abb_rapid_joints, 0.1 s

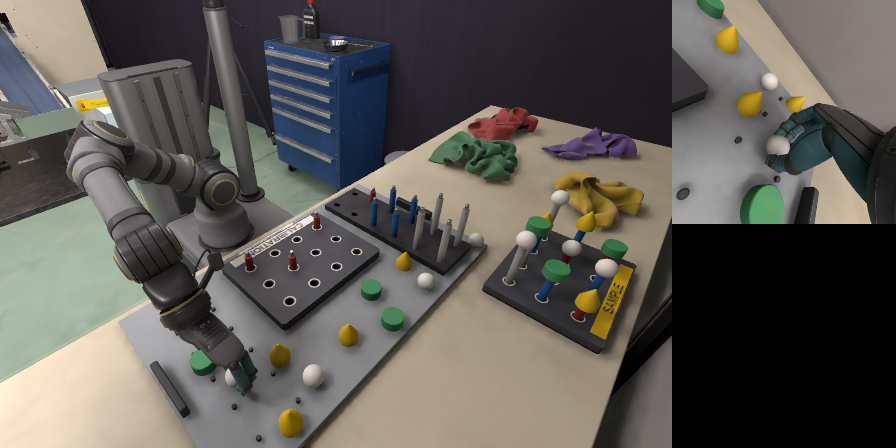R joints -89 -48 -98 95 -42 45 -11, 501 -219 29, 0 0 -100, 100 9 0, 26, tips 13 20 104, 20 58 105, 5 59 105. Torso joints 431. Base. Camera 799 -297 514, -57 55 -61, 70 71 -1
MoveAbsJ [-88.7,-48.3,-97.8,94.6,-41.8,44.7,-11.3], vmax, fine, tool0;
g_MoveTo 25.7;
Set_thumb [12.9,20.1,104.4];
Set_index [20.4,58.2,105.5];
Set_middle [5.1,58.7,105.4];
Set_torso [431.2];
Set_base [0.0,0.0,0.0];

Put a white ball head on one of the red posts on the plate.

MoveAbsJ [-88.2,-47.4,-96.2,93.7,-40.8,46.5,-11.3], vmax, fine, tool0;
g_MoveTo 11.1;
Set_thumb [13.7,27.4,102.8];
Set_index [19.9,54.1,104.6];
Set_middle [5.1,55.9,104.6];
